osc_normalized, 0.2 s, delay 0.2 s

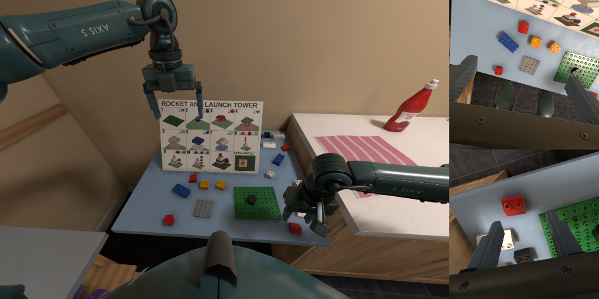R 305 -220 870, 0 1 -100, 13 99 1, 53. L 499 115 1110, 0 0 -100, 0 -100 0, 110. Base. Head -2 42. Camera 113 -2 1315, 75 -2 -66, -3 -100 0

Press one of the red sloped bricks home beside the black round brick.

[-0.003, -0.005, -0.009, 0.000, 0.000, 0.000, 0.03, 0.000, 0.000, 0.000, 0.000, 0.000, 0.000, -1.00, 0.000, 0.000, 0.000, 0.000, 0.000]
